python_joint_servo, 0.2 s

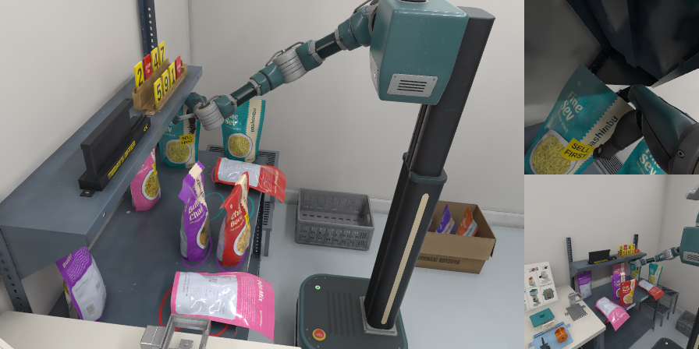R joints 52 22 -79 61 -12 -95 112, 667 -264 204, 30 -54 -78, 40 -67 62, 96, tips 15 -15 121, 21 104 125, 4 109 124, -13 110 120, -28 107 100. Torso joints 791. Base. Camera 317 1054 850, 5 -83 -55, -99 -9 5
arm.servo_j([0.904, 0.385, -1.382, 1.067, -0.212, -1.660, 1.954])
arm.gripper.move(0.096)
arm.move_thumb(0.015, -0.015, 0.121)
arm.move_index(0.021, 0.104, 0.125)
arm.move_middle(0.004, 0.109, 0.124)
arm.move_ring(-0.013, 0.110, 0.120)
arm.move_little(-0.028, 0.107, 0.100)
torso.move(0.791)
base.move(0.000, 0.000, 0.000)

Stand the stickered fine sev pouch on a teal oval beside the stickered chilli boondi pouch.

arm.servo_j([0.908, 0.369, -1.376, 1.021, -0.209, -1.617, 1.958])
arm.gripper.move(0.092)
arm.move_thumb(0.015, -0.007, 0.124)
arm.move_index(0.021, 0.099, 0.126)
arm.move_middle(0.004, 0.099, 0.125)
arm.move_ring(-0.013, 0.101, 0.122)
arm.move_little(-0.028, 0.101, 0.104)
